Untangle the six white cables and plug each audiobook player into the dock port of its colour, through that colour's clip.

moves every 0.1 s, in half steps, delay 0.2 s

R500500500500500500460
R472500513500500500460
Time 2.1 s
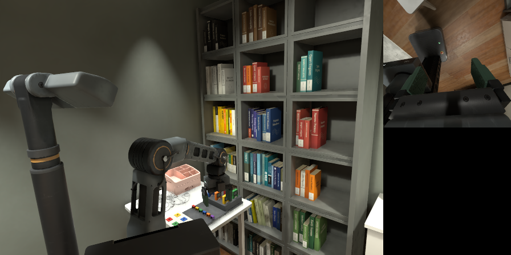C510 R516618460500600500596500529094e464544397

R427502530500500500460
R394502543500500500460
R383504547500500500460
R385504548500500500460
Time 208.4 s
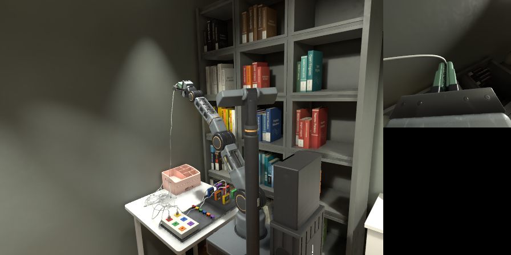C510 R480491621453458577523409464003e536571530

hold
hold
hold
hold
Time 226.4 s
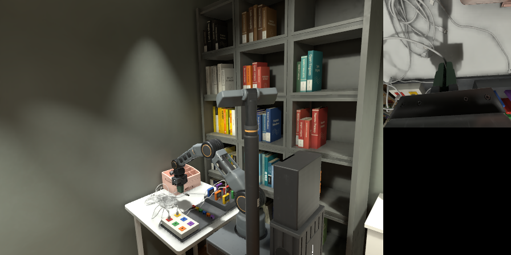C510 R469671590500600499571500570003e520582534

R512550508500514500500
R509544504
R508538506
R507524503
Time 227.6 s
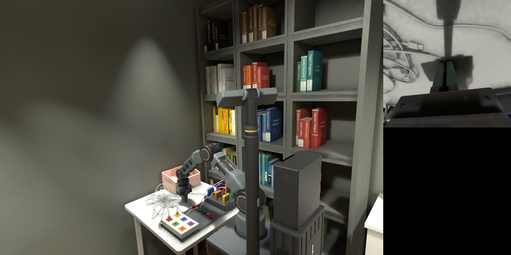C510 R474688593499600500584501554008e519589540

hold
R504492495
R511476485
R518464480
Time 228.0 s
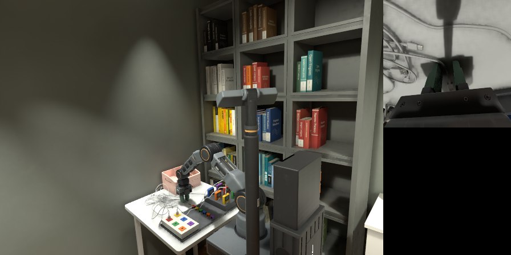C510 R474688593499600500584501554026e518589540

R520460476
R517470482
hold
hold
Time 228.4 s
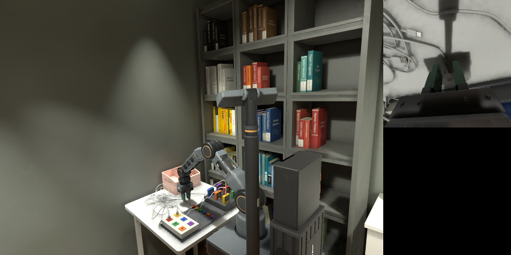C510 R477682589499600500584501554026e522583537

hold
hold
hold
R505502480500500500504
R508504464
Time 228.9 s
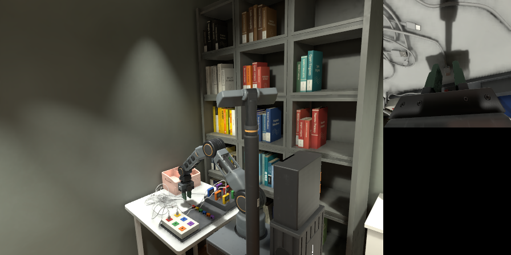C510 R478680588499600500584501554026e523581535

R505502469
hold
R500500500
hold
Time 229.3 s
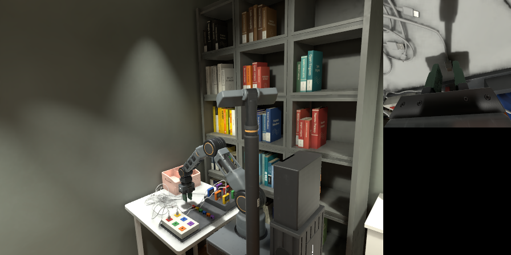C510 R479681583499600500584501554026e523579533

hold
R499520502500502500500
R501538503500504500500
R501542503
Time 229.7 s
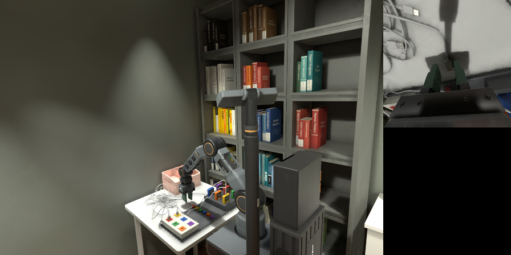C510 R479681583499600500584501554030e523579533

R502532501
R500516500
hold
hold
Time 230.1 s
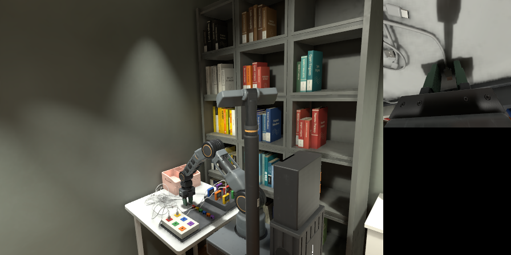C510 R480689584500600500585501553030e521582536

hold
R500500500500500500470
hold
hold
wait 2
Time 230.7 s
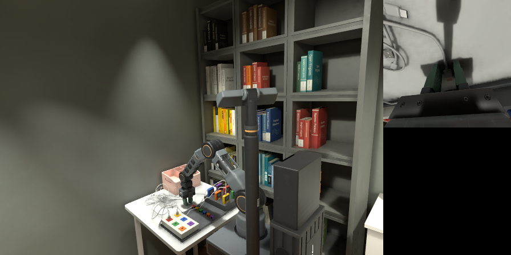C510 R480689584500600500585500553023e521582536

hold
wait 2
R507478499515492509500
R517458497530482521500
R535460490537478526500
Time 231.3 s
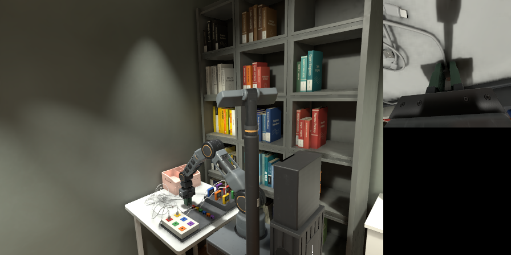C510 R480689584500600500585500553015e521582536

R543482489534480527500
R530496492521488516500
R512498497508496506500
hold
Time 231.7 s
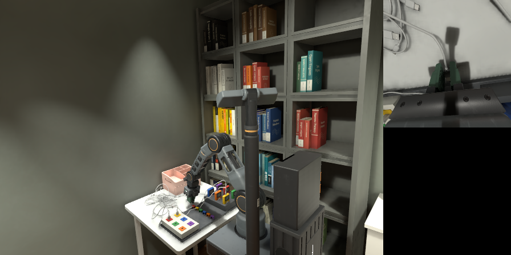C510 R486682582479595523576501565015e532570527

hold
R500500500500500500508
hold
hold
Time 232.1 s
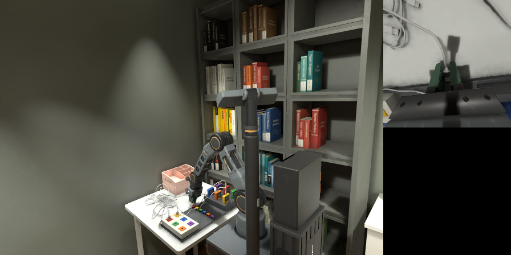C510 R487682582478595524576501565015e532570526

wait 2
R505510494
R510518487
R513516486
R510506487
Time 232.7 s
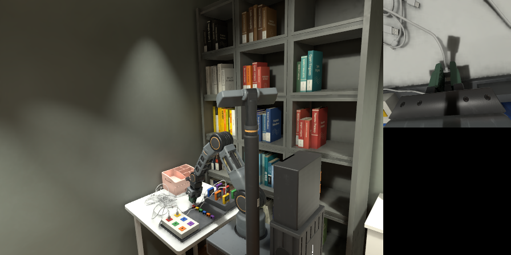C510 R487683581478595524576501565015e532570527

R509498491
R509492491
R511490485494498495500
R512490484489498490500
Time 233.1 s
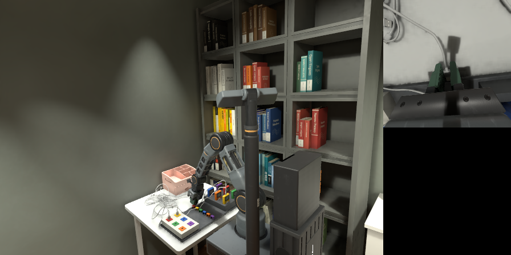C510 R489685579478594525576501565015e532570526

R514492484484500486500
R514494484480500482500
R514494484478500481500
R511496485478500481500
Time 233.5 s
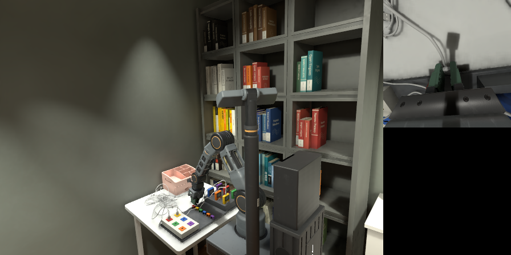C510 R491683577483597519576500566016e533569525

R511498485480500482500
R510500489481500484500
R508500493489500490500
R507500494495500496500
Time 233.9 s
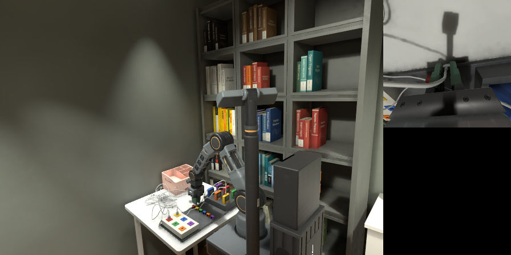C510 R494682574496600505576500565016e532570526

R504500495
hold
hold
hold
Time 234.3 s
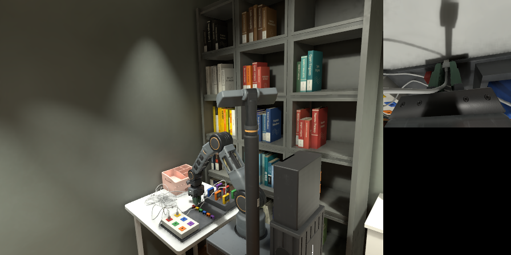C510 R495682573500600500576500566015e531571527

R500500500498500499490
hold
R497500501500500500500
R486498516
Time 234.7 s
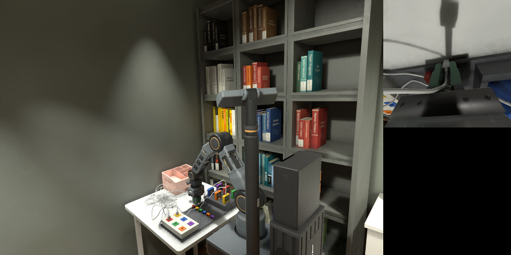C510 R495682573500600500576500566015e531571527

R475496530
R479498526
hold
hold
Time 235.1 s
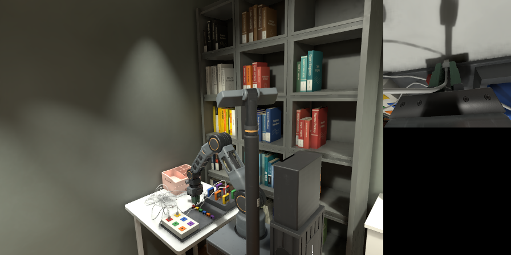C510 R492682576500600500576500566015e530572529

hold
hold
hold
hold
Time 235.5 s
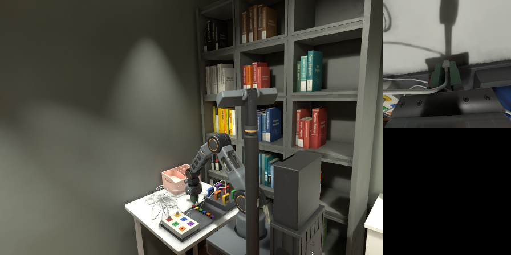C510 R491682577500600500576500566015e529573529

R500504500500500500509
R500510500
R500516500
R500516500
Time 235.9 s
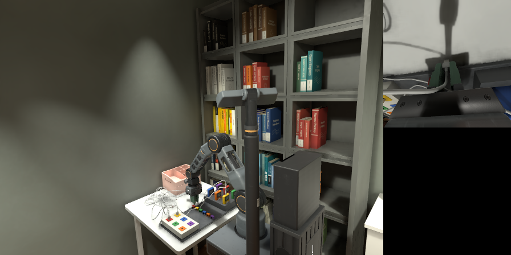C510 R491682577500600500576500566015e529573530

hold
hold
R500504500
hold
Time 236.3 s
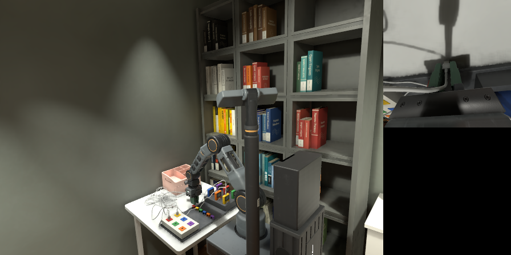C510 R491684577500600500576500566016e528574530

hold
R500502500500500500490
R500496500
R500480500
R500462500
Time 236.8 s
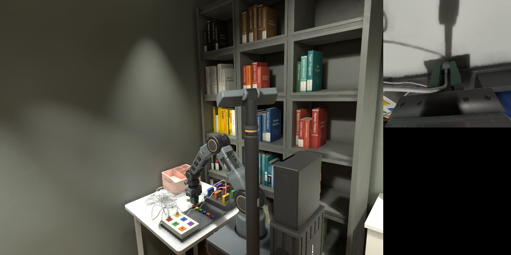C510 R491684577500600500576500566015e528574530

R500452500
R500454500
R500472500
hold
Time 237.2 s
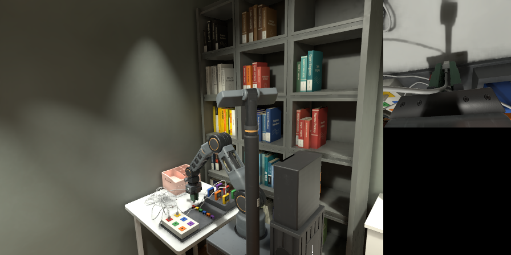C510 R491678577500600500576500566015e531571527

R500500500
hold
hold
R481466493
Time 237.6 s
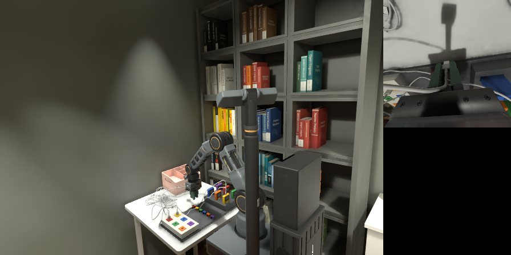C510 R491674577500600500576500566015e532570526

R460430486
R450410479500492500500
R450414479500482500500
R449414481499464502500
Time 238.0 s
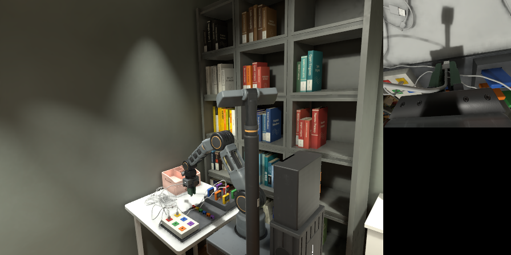C510 R486665575500600500575500566015e532568523

R449412481501448503500
R451414482501438503500
R450416479501436503500
R447420477500436504500
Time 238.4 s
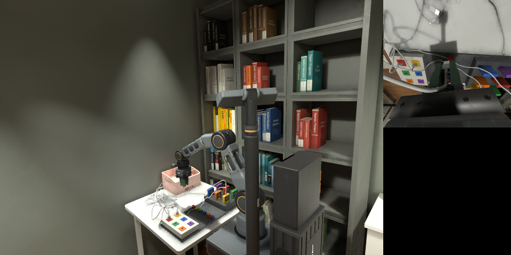C510 R475646571499600501553500585015e533565517

R445426472500436504500
R439442461501436503500
R431460448501438503500
R427472440498438504500
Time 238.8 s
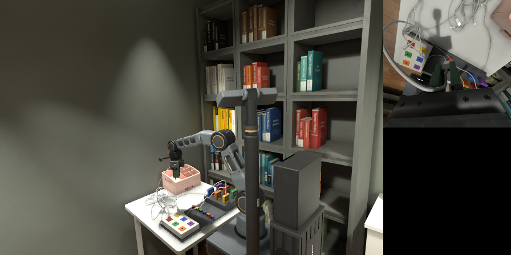C510 R464630565496600500509501600015e532565514

R426478437498438504500
R424478436498436504500
R422478435498436504500
R424478436498436504500
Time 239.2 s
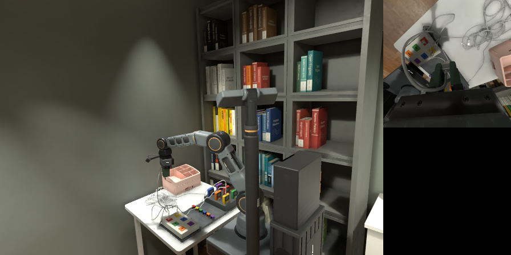C510 R449624553495600498465500594015e526567512

R427482433498436504500
R445500428497438503500
R463520423497438503500
R481538418497436503500
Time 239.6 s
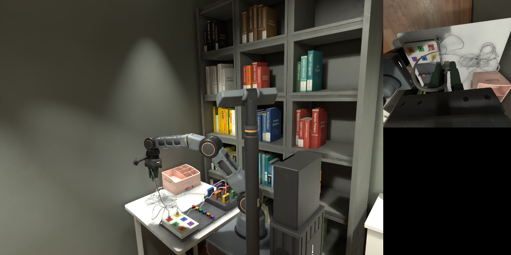C510 R434620539495600494426500568015e517572510

R489548414497436503500
R494552413496438500500
R497552417496438500500
R505554427496438500500
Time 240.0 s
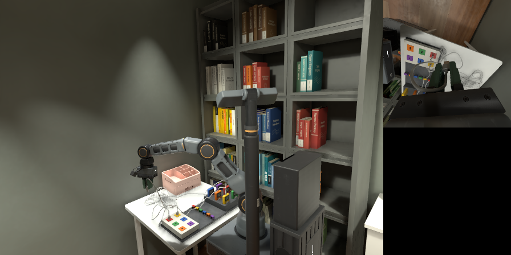C510 R430630519498599489403500523015e513572503

R516554441497438501500
R539554472497436501500
R562554500496436500500
R578552523496438498500
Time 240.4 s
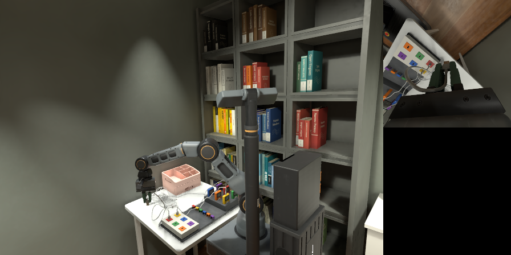C510 R432640507502599487401500483015e513572500

R583552530496438498500
R583552530498450499500
R577552529498468499500
R562550524501484498500
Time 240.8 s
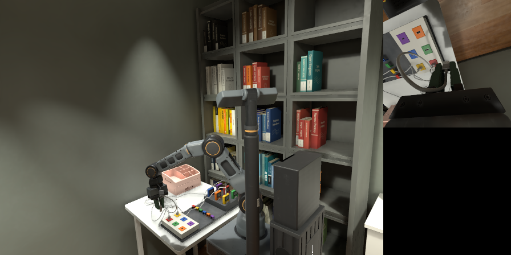C510 R448651511508599487418499442015e519568500

R544546518
R532540512
R523534508
R515524505
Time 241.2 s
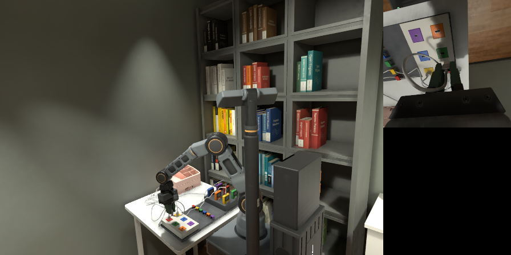C510 R460661516510599488425500434015e523566502

R508512502
R504504502
hold
hold
